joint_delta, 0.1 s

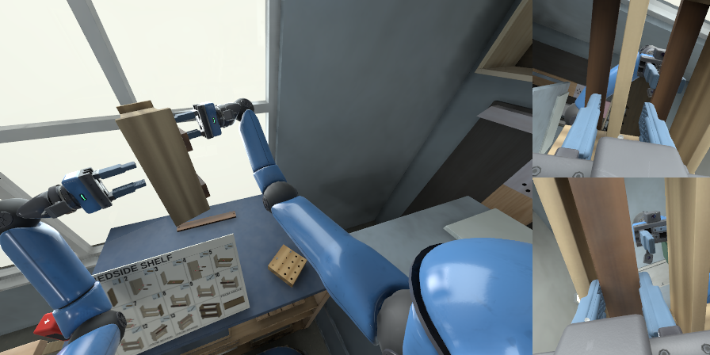R joints -7 69 58 97 -101 48, 628 73 1427, -35 94 -2, -17 -8 -98, 39. L joints 24 36 110 94 -93 66, 569 193 1341, 34 -94 -1, 17 5 98, 45. Torso joints 706. Base. Head -18 40. Camera 113 -26 1641, 73 -24 -64, -31 -95 0

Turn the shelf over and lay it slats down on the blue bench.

R500495507510507504461 L497497503499505500500 B500500500
